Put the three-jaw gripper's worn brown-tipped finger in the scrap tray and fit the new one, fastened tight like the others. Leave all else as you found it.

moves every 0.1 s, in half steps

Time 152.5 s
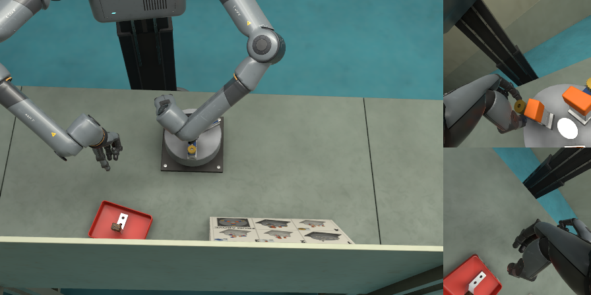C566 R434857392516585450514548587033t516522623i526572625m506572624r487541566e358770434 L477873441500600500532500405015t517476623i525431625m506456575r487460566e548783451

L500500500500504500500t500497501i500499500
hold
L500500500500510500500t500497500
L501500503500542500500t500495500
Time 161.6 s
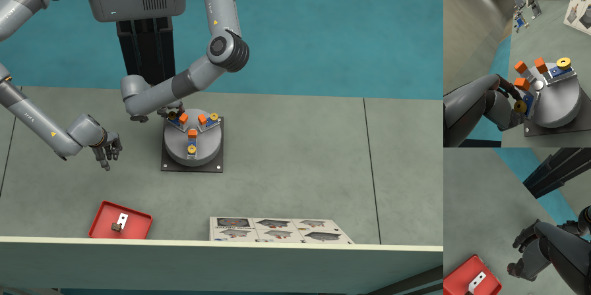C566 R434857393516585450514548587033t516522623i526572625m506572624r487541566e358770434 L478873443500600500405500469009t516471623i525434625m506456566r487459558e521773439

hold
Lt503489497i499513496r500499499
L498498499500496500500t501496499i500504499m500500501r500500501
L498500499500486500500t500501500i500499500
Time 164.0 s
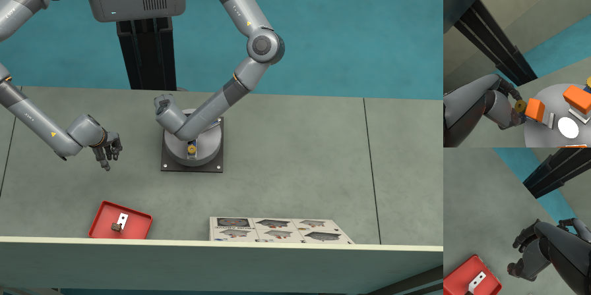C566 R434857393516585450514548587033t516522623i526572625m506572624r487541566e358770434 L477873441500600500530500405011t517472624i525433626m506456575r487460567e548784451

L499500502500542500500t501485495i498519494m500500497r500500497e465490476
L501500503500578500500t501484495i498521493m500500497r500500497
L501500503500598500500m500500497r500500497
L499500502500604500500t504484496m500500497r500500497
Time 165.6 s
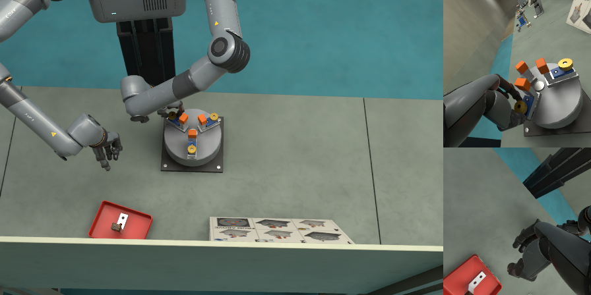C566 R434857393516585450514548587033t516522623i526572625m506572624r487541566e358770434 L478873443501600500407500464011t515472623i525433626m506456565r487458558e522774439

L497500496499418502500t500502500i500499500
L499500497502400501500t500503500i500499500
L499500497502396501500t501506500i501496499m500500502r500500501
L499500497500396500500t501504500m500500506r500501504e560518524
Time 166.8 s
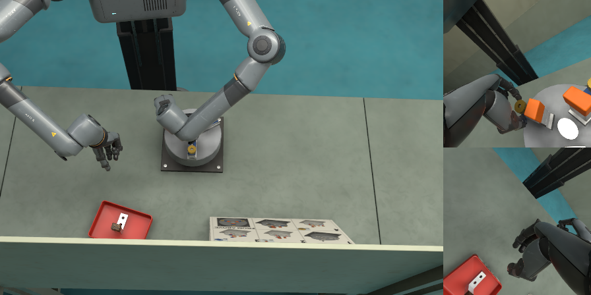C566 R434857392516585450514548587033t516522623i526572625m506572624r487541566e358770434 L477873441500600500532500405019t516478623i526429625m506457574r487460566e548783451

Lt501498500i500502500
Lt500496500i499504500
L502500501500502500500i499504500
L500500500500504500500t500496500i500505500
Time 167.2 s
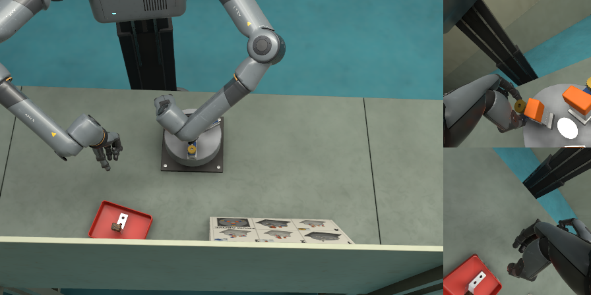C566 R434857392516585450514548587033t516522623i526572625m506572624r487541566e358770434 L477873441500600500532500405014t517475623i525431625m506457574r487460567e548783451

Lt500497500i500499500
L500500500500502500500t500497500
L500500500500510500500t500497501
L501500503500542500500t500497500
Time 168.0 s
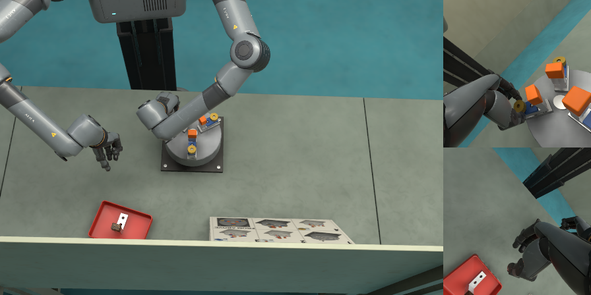C566 R434857392516585450514548587033t516522623i526572625m506572624r487541566e358770434 L477873442499600500464500407009t517470623i525433625m506457572r487460564e535781443

L502498505501608498500t502484495i499517495m500500497r500500497
L502498505499606497500m500500497r500500497e437466479
L503498504498600499500t502484495m500500497r500500497
L501498503500562500500m500500497r500500497
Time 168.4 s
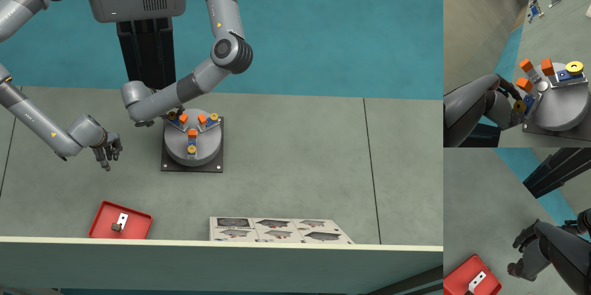C566 R434857392516585450514548587033t516522623i526572625m506572624r487541566e358770434 L478873442500600500409500459009t516470623i525433625m506456568r487460561e522775439

L499498502500522500500
Lm500500497r500499498
L500498500500500500500
Lt502488497i499513496
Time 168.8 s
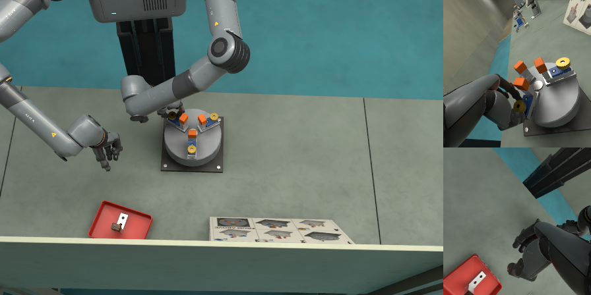C566 R434857392516585450514548587033t516522623i526572625m506572624r487541566e358770434 L478873443500600500405500468009t516470623i525433625m506456565r487459558e521774439

L499498502500496500500t501496499i500504499m500500501
L499498502500486500500t500501500i500499500r500501501
L500498500500452500500t500501500i500499500
L498500499500416500500t500502500i500499500m500500501
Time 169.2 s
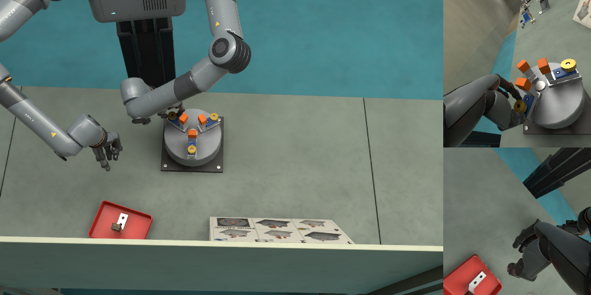C566 R434857392516585450514548587033t516522623i526572625m506572624r487541566e358770434 L478873443500600500411500454012t515472623i526431625m506456566r487459559e523775439

L499500497500400500500t500502500i500498500
L500500496500398500500t500503500i500497500
L500500496500396500500
L499502497499396502500t501504500i500500499m500500504r500500503
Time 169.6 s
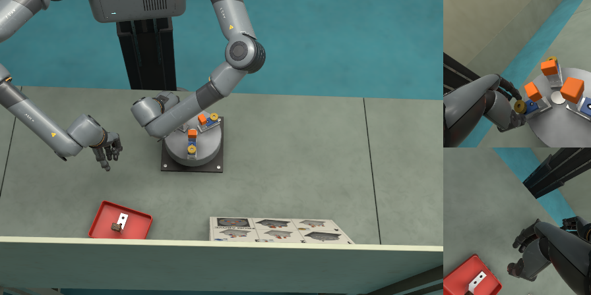C566 R434857392516585450514548587033t516522623i526572625m506572624r487541566e358770434 L477873442501600500459500409015t515474623i526429625m506456566r487460559e535782443

L499502497499396502500i500501500m500500506r500500505e571510536
L500500496500404500500m500500506r500500506
L501500498500440500500m500500504
Lr500500503
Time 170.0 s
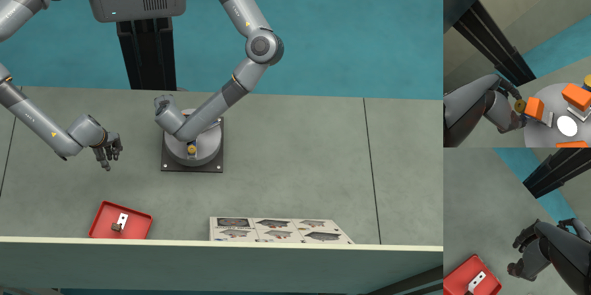C566 R434857392516585450514548587033t516522623i526572625m506572624r487541566e358770434 L477873441501600500528500404018t516477623i526429625m506457573r487460564e547783450

hold
Lm500499501
hold
Lm500500501
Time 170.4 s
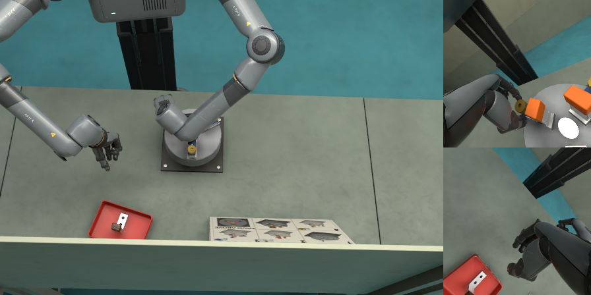C566 R434857392516585450514548587033t516522623i526572625m506572624r487541566e358770434 L477873441500600500532500405018t516477623i526429625m506456574r487460566e548783451

Lt500496500i499506500
hold
L500500500500502500500t500496500i499506499
L500500500500504500500t500496500i500501499
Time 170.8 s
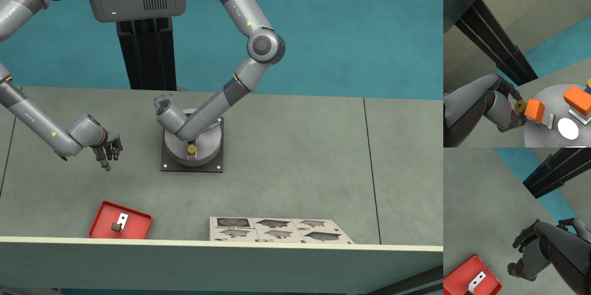C566 R434857393516585450514548587033t516522623i526572625m506572624r487541566e358770434 L477873441500600500531500405013t516474623i525433625m506456575r487460566e548783451

hold
L501500498500502500500t501499500i500505499
L500500500500524500500t501494498i499512497m500500498r500500498
L501500503500562500500t501488496i498517495m500500497r500500497
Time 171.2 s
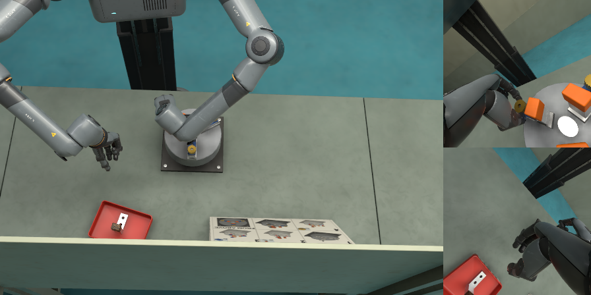C566 R434857392516585450514548587033t516522623i526572625m506572624r487541566e358770434 L477873441500600500524500403011t517472623i525433625m506456575r487460566e546783450

L501500503500590500500t501487497i498517495m500500497r500500497
L501498503500602500500t502486496i499517494m500500497r500500497
L501498503500606500500m500500497r500500497
L501500503500606500500m500500497r500500497
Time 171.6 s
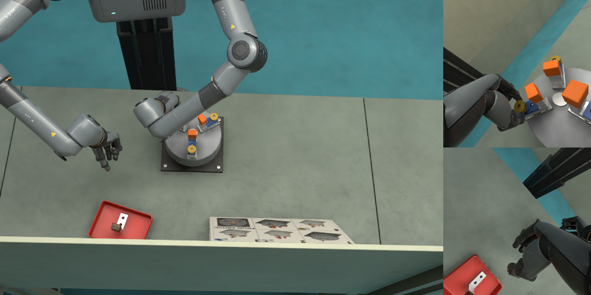C566 R434857392516585450514548587033t516522623i526572625m506572624r487541566e358770434 L477873442499600500455500411009t515471623i525434625m506456570r487460562e533781443

L502498501498608499500i499517494m500500497r500500497
L502498501498606499500
L500498500499584497500t504487496m500500497r500499498
L498498499501542498500
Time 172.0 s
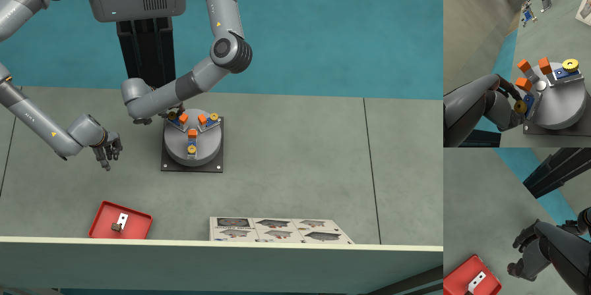C566 R434857393516585450514548587033t516522623i526572625m506572624r487541566e358770434 L478873443500600500407500463009t515471623i525434625m506456567r487459559e522775439

L499498497500512500500m500500497r500499498
L499498497
hold
L496498498500498500500t501493499i499509498
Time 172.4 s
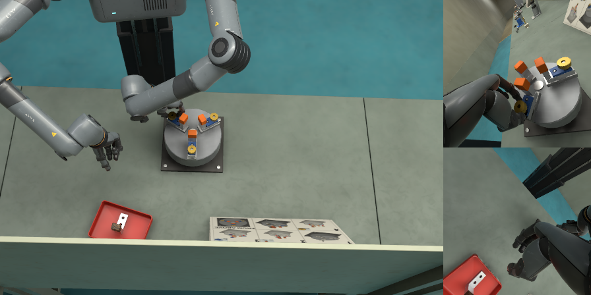C566 R434857392516585450514548587033t516522623i526572625m506572624r487541566e358770434 L478873443500600500405500469010t516471623i525434625m506456564r487458557e521774439

L497498496500494500500t500499500i500499500m500500501r500500501
R498500499 L497498496500470500500t500501500
L497500496497432501500t500502500i500499500
L498500499499404502500t501503500i500499500
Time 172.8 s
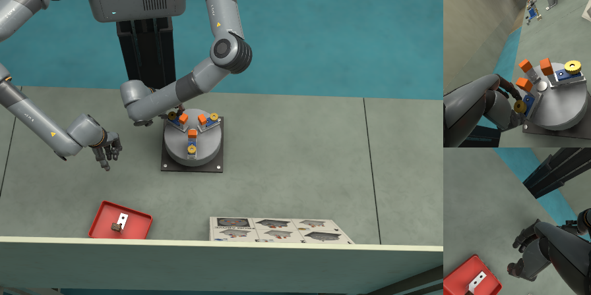C566 R434857392516585450514548587033t516522623i526572625m506572624r487541566e358770434 L478873442500600500416500446013t515472623i526431625m506456565r487458558e524777440

L498500499500396500500
L499500497500396500500t500502500i500499499e554524521
L499500497500398500500
L499500497499398502500t500501500m500500501r500500501
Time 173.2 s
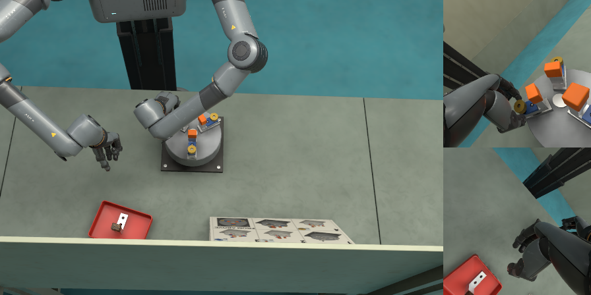C566 R434857392516585450514548587033t516522623i526572625m506572624r487541566e358770434 L477873442501600500477500403015t516475623i526430624m506456565r487458558e536782444

L500500496499398502500t500502500m500500503r500501502
R502500501 L500500496499420502500t501502500m500500505r500501504
L501500498501460503500i500500501m500500506r500501505
Lt501501501r500500505
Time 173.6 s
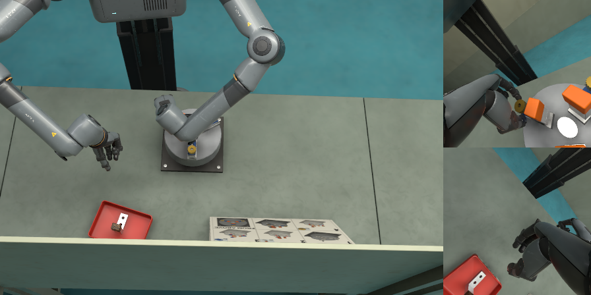C566 R434857393516585450514548587033t516522623i526572625m506572624r487541566e358770434 L477873441500600500532500405017t516477623i526429625m506456570r487460562e548784451

L499500502500500500500t500501501m500500503r500500504
Lm500500502
L500500500m500500502
Lt500494500i499506500m500500502r500500501
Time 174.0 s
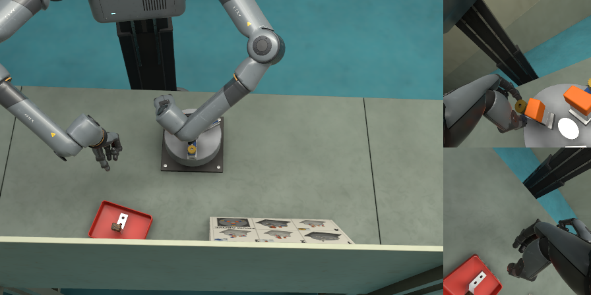C566 R434857392516585450514548587033t516522623i526572625m506572624r487541566e358770434 L477873441500600500532500405018t516478624i526430625m506456574r487460566e548784451

L502500501500502500500
Lt500494500i499504500
L500500500500502500500t500495500i500500499
L499500497500504500500t501497499i500507498
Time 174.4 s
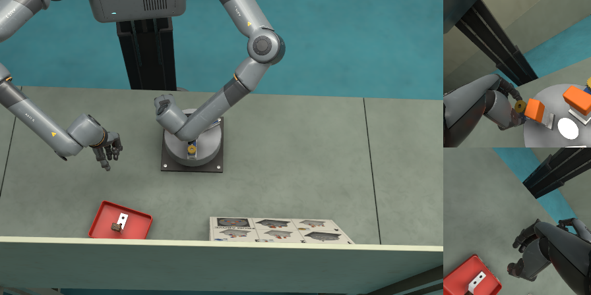C566 R434857393516585450514548587033t516522623i526572625m506572624r487541566e358770434 L477873441500600500531500405012t516472624i525432626m506456575r487460566e548784451

Lt501491497i499514496m500500497r500500498
L501500503500524500500t501487496i498519495r500500497
L501500503499562502500t501485496i498519494m500500497r500500497
L501500503500590500500t503484495m500500497r500500497
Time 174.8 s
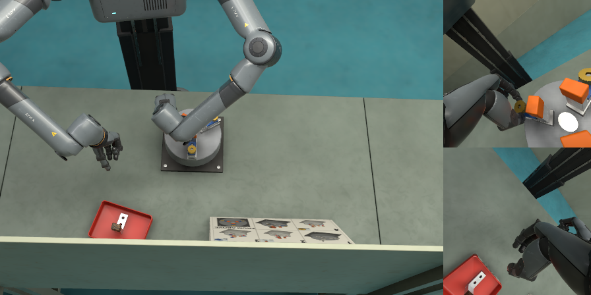C566 R434857393516585450514548587033t516522623i526572625m506572624r487541566e358770434 L477873442499600500509500400009t515471623i525435625m506456572r487460564e544784448

L499500502498602499500m500500497r500500497e428478461
L501500503498604499500m500500497r500500497
L502500501500606500500m500500497r500500497
L502500501501606498500
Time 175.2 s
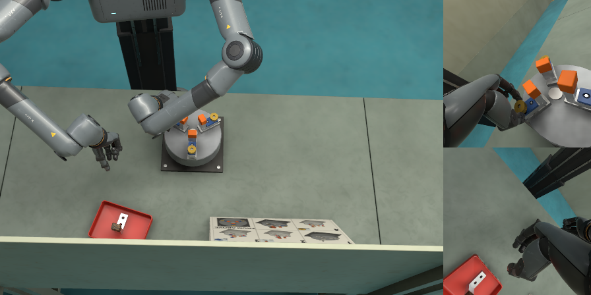C566 R434857392516585450514548587033t516522623i526572625m506572624r487541566e358770434 L477873442499600500446500416009t516471623i525434625m506456569r487460560e529779441

L502500501498606499500i498519494m500500497r500499498
L502500501498582499500
L501498498500540500500
L499500497500512500500t504485496m500499498r500499498
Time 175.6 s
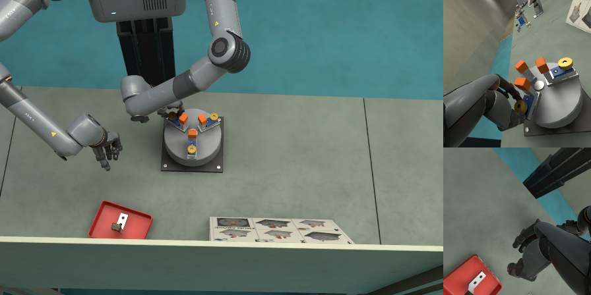C566 R434857393516585450514548587033t516522623i526572625m506572624r487541566e358770434 L478873443500600500405500468009t515471623i525434625m506456565r487459558e522774439

L499500497
hold
L499500497500498500500t502492498i499509497
L499500497500494500500t500499500i500499500m500501501r500500501
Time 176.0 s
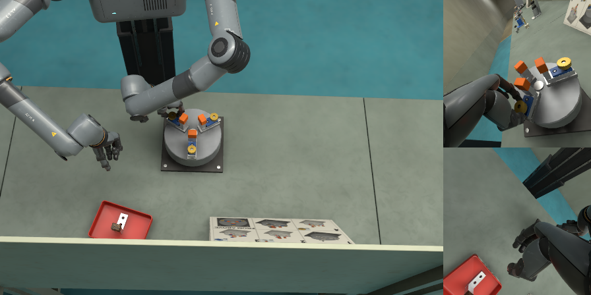C566 R434857393516585450514548587033t516522623i526572625m506572624r487541566e358770434 L478873443501600500405501468010t515471623i525434625m506455564r486458556e521774439

L497500496499470502500t500501500i500499500
L497500496499432502500t500501500i500499500
L499500497500404500500t500502500i500499500
L499500497500396500500t500503500i500499500
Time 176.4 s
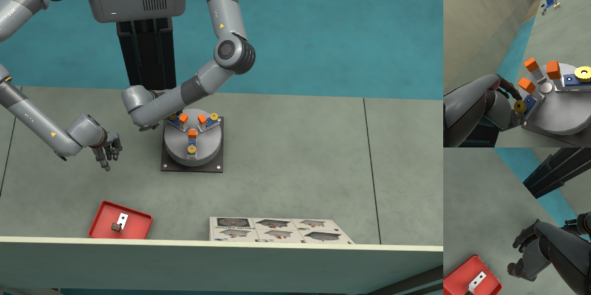C566 R434857392516585450514548587033t516522623i526572625m506572624r487541566e358770434 L478873442500600500428500431013t515473623i525431626m506456565r487458557e527779440

L497500496499398502500t501505500i500497499m500500504r500501504
L498500499499398502500m500500506r500501505
L499500497500396500500t502503500m500500506r500501505e567510532
L499500497500398500500i500501500m500500506r500501505
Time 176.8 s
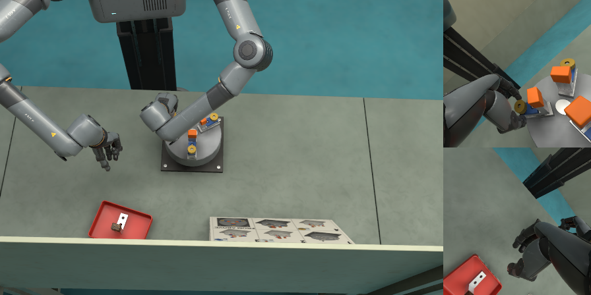C566 R434857392516585450514548587033t516522623i526572625m506572624r487541566e358770434 L477873441501600500496500400019t516477623i526428625m506456570r487459562e540783446

L500500496499420502500i500501500r500501504
L501500498499460502500
hold
Lm500500501r500500501
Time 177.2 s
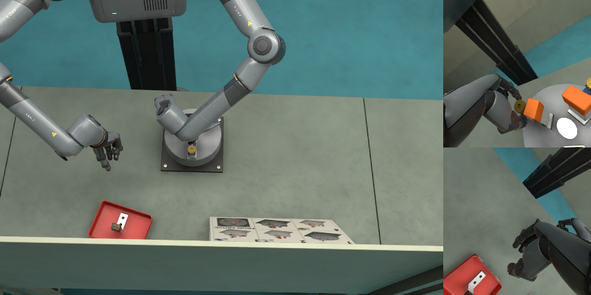C566 R434857393516585450514548587033t516522623i526572625m506572624r487541566e358770434 L477873441501600500532500405019t517478623i526429625m506457574r487460566e548784451

hold
hold
Lt500498500i500502500
Lt500496500i500504500
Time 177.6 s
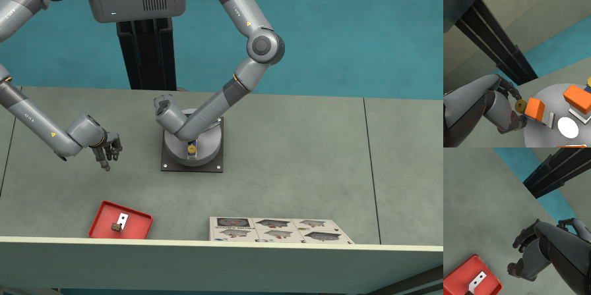C566 R434857392516585450514548587033t516522623i526572625m506572624r487541566e358770434 L477873441500600500532500405018t517478623i526430625m506457575r487460567e548784451

L502500501500502500500
L500500500500504500500t500497500i500499500
Lt500497500
L500500500500510500500t500497500
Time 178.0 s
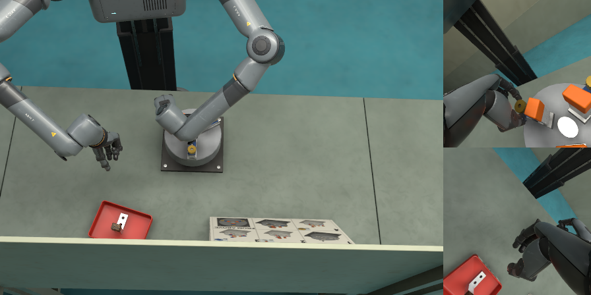C566 R434857392516585450514548587033t516522623i526572625m506572624r487541566e358770434 L477873441500600500530500405013t517473623i526430625m506457575r487460567e548784451

L501500503500542500500t500497500
L500500504500578500500t500497500
L499500506500598500500t500500501
L499500506501604498500t500496499i499506499m500500499r500500499
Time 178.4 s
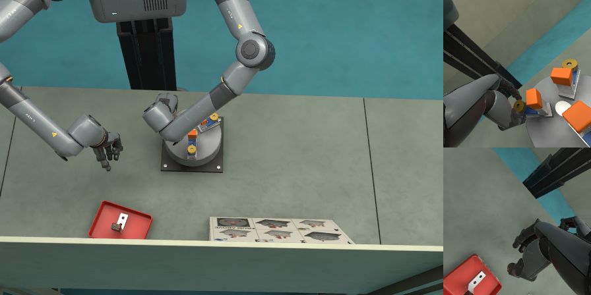C566 R434857392516585450514548587033t516522623i526572625m506572624r487541566e358770434 L478873441500600500491499400012t517472624i526430625m506457575r487460567e538782445

L499500506501606498500t501489497i499512497m500500497r500500497
L502500505501606498500t502484495i499516496
L502498505500606500500m500500497r500500497
L503498504500602500500t502485495i499515495m500500497r500500497
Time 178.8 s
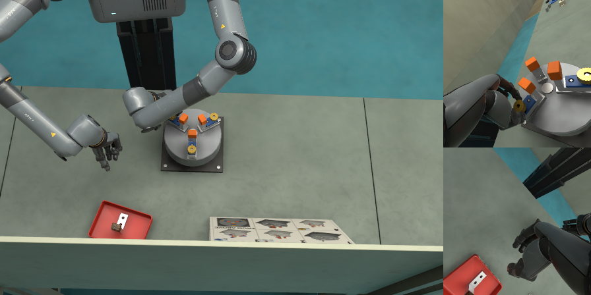C566 R434857392516585450514548587033t516522623i526572625m506572624r487541566e358770434 L478873442499600500418500443009t517470623i525433625m506456572r487460563e525777440

L503498504501564498500m500500497r500500497
Lm500500497r500500497
Li499514496m500500497r500500497
hold
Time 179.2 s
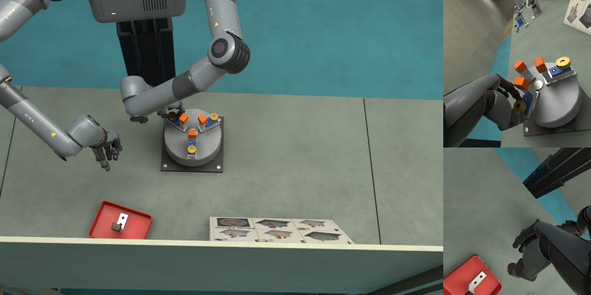C566 R434857392516585450514548587033t516522623i526572625m506572624r487541566e358770434 L478873443500600501405500468009t516470623i525433624m506456568r487460559e522775439

Lm500500497r500499498
hold
Lt501492498i499507498m500500499
L500498500500496500500t499500500i500501500m500500502r500501501
